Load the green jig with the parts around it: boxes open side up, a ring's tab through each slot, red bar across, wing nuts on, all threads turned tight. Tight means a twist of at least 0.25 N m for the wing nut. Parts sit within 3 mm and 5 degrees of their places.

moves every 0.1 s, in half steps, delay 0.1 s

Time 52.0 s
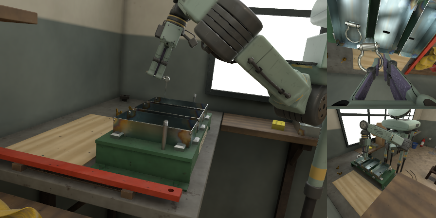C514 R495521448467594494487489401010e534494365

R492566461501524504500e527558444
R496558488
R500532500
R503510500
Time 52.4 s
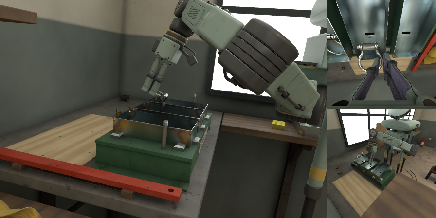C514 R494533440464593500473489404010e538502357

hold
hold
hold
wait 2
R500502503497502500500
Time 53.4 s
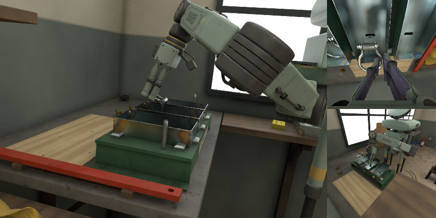C514 R494535441464593499472488405010e537503358

R500520500
R498528501497502487500e499490506
R496534501493502475500e495472516
R494538502490500467500e478482530
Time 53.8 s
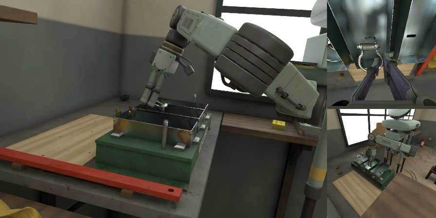C514 R493542441473596496470488405010e536501359

R494542502490498465500e464502538
R493538501491500469500e468512530
R496530501494500476500e476512521
R498524501
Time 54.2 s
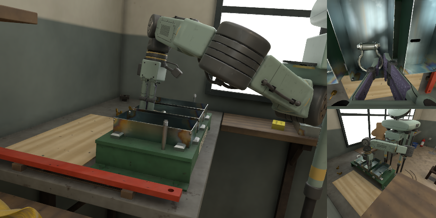C514 R492549442494599490468489406010e531502364

R500522500
R502512499500500500500
hold
hold
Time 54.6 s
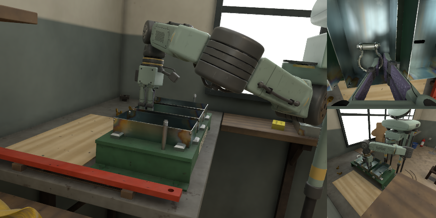C514 R492553442497599490468489406010e529504366

R500502500500500500510
R498502501500500500505
R500502503
hold
hold
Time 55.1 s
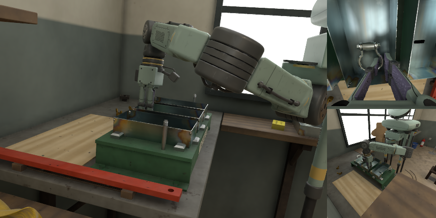C514 R492553442497599490468489406014e529504366

hold
hold
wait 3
R500482503
R502458506
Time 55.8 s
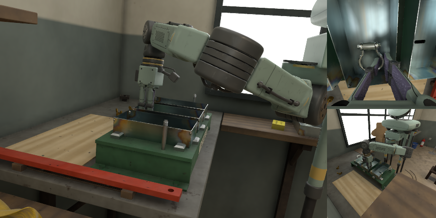C514 R492552442497599490468489406014e529504366

R507430512500504500500
R514414527500512500540e498456527
R537436560500534497500e483466544
R560468590502556496500e469486555
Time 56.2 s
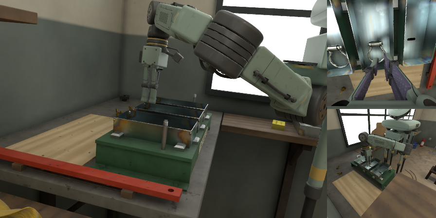C514 R496536449497599490456490411021e527496372

R571486607503568498500e460496566
R573490610503570498500e458500576
R572492609503568498500e460500585
R574494607504568499500e463500592
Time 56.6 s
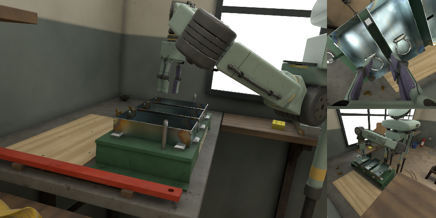C514 R510533470495600494421492439051e520496384

R574494607503570500500e468500599
R572492606503568500500e476498605
R571492607503568500500e482498610
R573494610501570502500e488500615
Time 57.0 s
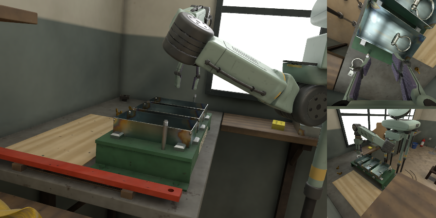C514 R527532494493600499401493488055e513495406

R570506606501566504500e497504614
R567524600502562503500e502512607
R547562570502544503500e496532569
R525594539501526502500e489546534
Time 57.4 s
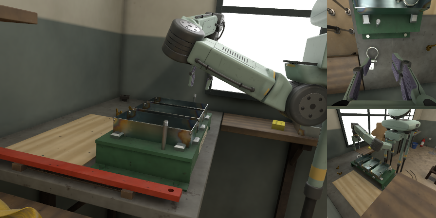C514 R542535516491600503407490535055e513496432

R508592517e487544510
R501566504503502500500
R499534498
hold
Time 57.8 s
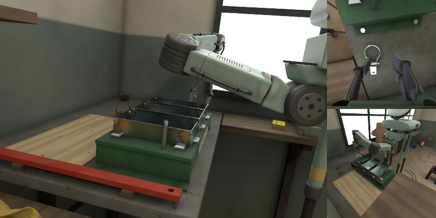C514 R544552519490599504410489543055e511504437

hold
hold
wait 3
R498528501500500500464
R497558502500502500500
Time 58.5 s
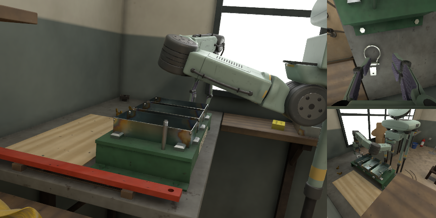C514 R544552519490599505410489542055e510505436

R497570502
R498562501e494526499
R500546500e496516498
R500532500
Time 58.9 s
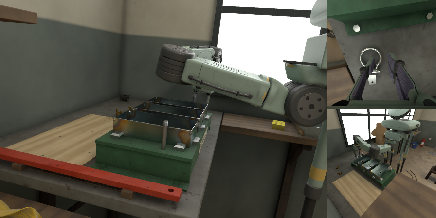C514 R543567520490599504410489543026e509512436

R500516500
hold
R500504500500500500481
hold
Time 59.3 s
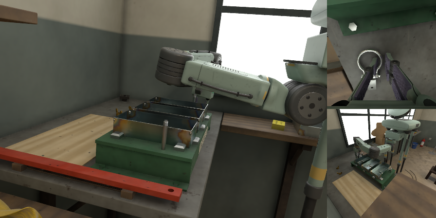C514 R543570520490599505410489543019e508513436

hold
hold
hold
hold
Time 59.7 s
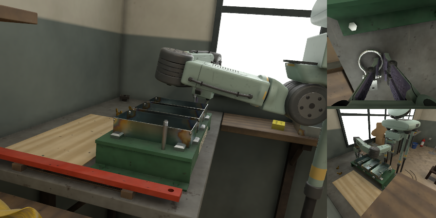C514 R543570520490599505410489543010e508513436

hold
hold
hold
hold
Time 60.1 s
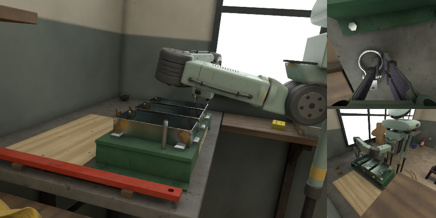C514 R543570520490599505410489543009e508514436

R500468500
R499432498
R500402497e509452495
R498384494499502498500e514442495
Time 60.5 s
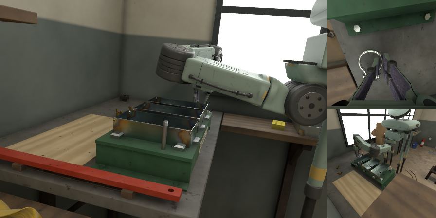C514 R543560519490599505410489543009e509511436

R492378486499506498500e514444489
R486382475500510500500e511452479
R476390460500518500500e507462464
R467402445500524500500e505474451
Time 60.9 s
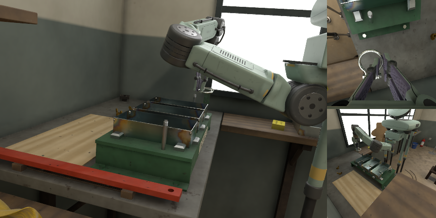C514 R540531514491599506414489551009e512497431

R455422426498530501500e507472421
R448440411498536501500e509478401
R444464402500540500500e511492387
R439486395497544500500e516502381
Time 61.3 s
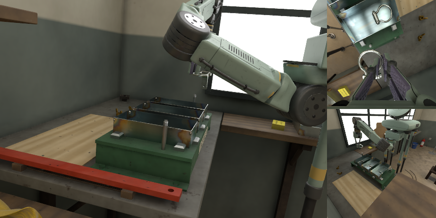C514 R531518498492599508428489568009e513493417

R438502394497544500500e525506379
R439508395498544501500e535506382
R439508395500544500500e542508388
R440508397499544498500e547508400
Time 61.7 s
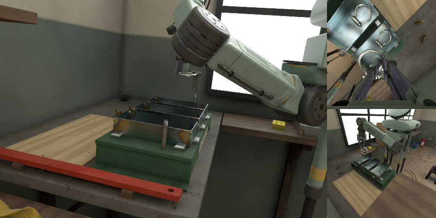C514 R517518475495599510454489588009e518494390

R436508392497546500500e554502407
R438508394498546501500e557498417
R439508395498544501500e550508431
R439508395498544501500e545506444
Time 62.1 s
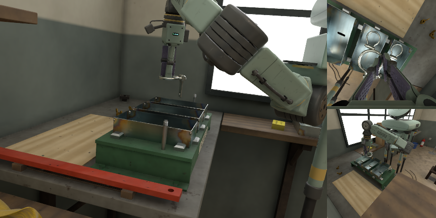C514 R502520449499599511491489599009e532496366

R439508395498544501500e549496452
R440512397498544501500e540500461
R448538411498538501500e534506466
R461564434498530501500e522522470
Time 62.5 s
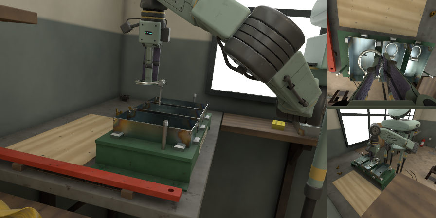C514 R491523429502599511519489598009e539497358

R479568463498516501500e508534478
R493562488e502532486
R500536500
hold
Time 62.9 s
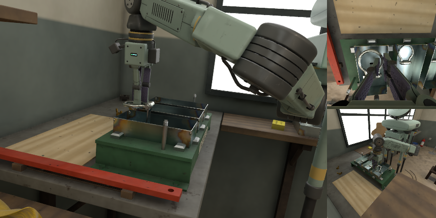C514 R487537422503599510529489595009e543503352

hold
hold
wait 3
R506502501499504498500
R510506500499508498500
